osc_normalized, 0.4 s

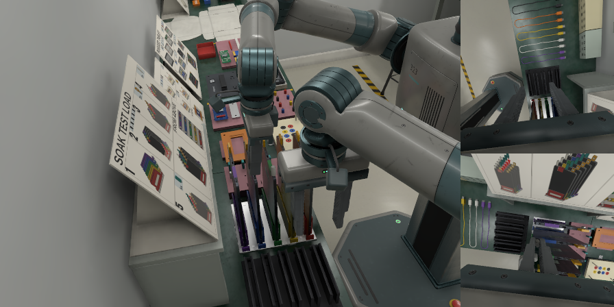R 604 90 297, 9 -1 -100, -6 -100 1, 11. L 542 325 355, 0 0 -100, 100 -6 0, 60. Camera 720 712 893, -8 -75 -65, -97 20 -11

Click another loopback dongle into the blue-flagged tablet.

[0.003, -0.002, -0.132, 0.000, 0.000, 0.000, 1.00, 0.000, -0.001, 0.000, 0.000, 0.000, 0.000, 0.06]
